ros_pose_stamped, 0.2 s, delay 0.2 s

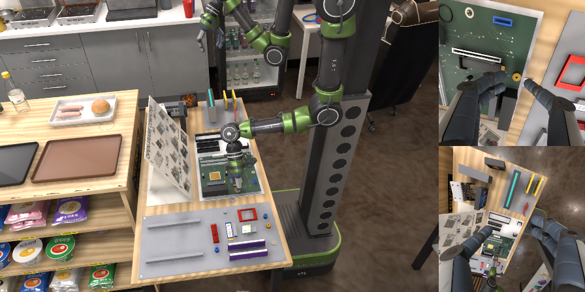R 392 -316 405, 0 0 -100, -91 -41 0, 65, tips 0 -42 145, 12 40 146, -12 40 146. L 361 217 53, 0 -9 -100, -11 99 -9, 30, tips 0 29 146, 12 -18 147, -12 -17 147. Base. Camera 487 1142 1068, -6 -75 -65, -99 11 -4
right_pose: {position: {x: 0.3919, y: -0.3162, z: 0.4054}, orientation: {x: -0.839, y: 0.544, z: 0.000, w: 0.000}}
right_gripper: {position: 0.0652}
right_thumb: {thumb_x: 0.0000, thumb_y: -0.0419, thumb_z: 0.1454}
right_index: {index_x: 0.0115, index_y: 0.0404, index_z: 0.1465}
right_middle: {middle_x: -0.0115, middle_y: 0.0404, middle_z: 0.1465}
left_pose: {position: {x: 0.3606, y: 0.2174, z: 0.0527}, orientation: {x: 0.054, y: -0.997, z: 0.046, w: 0.002}}
left_gripper: {position: 0.0296}
left_thumb: {thumb_x: 0.0000, thumb_y: 0.0291, thumb_z: 0.1457}
left_index: {index_x: 0.0115, index_y: -0.0179, index_z: 0.1469}
left_middle: {middle_x: -0.0115, middle_y: -0.0173, middle_z: 0.1467}
base: {forward: 0.0000, left: 0.0000, turn_left: 0.000}

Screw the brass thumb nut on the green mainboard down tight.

right_pose: {position: {x: 0.3919, y: -0.3161, z: 0.4055}, orientation: {x: -0.839, y: 0.544, z: 0.000, w: 0.000}}
right_gripper: {position: 0.0654}
right_thumb: {thumb_x: 0.0000, thumb_y: -0.0424, thumb_z: 0.1451}
right_index: {index_x: 0.0115, index_y: 0.0407, index_z: 0.1465}
right_middle: {middle_x: -0.0115, middle_y: 0.0407, middle_z: 0.1465}
left_pose: {position: {x: 0.3588, y: 0.2249, z: 0.0491}, orientation: {x: 0.072, y: -0.997, z: 0.021, w: 0.000}}
left_gripper: {position: 0.0171}
left_thumb: {thumb_x: 0.0000, thumb_y: 0.0171, thumb_z: 0.1437}
left_index: {index_x: 0.0115, index_y: -0.0145, index_z: 0.1461}
left_middle: {middle_x: -0.0115, middle_y: -0.0149, middle_z: 0.1459}
base: {forward: -0.0001, left: -0.0001, turn_left: 0.000}
